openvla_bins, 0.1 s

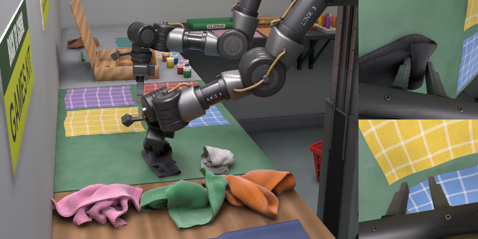R -128 -73 1809, -5 94 34, -3 -34 94, 36. L -59 73 1571, -4 54 84, 21 -82 54, 26. Base. Camera 1437, -1 -94 -34

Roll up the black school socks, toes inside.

128 128 128 128 128 128 83 128 127 127 128 128 128 61 128 128 128
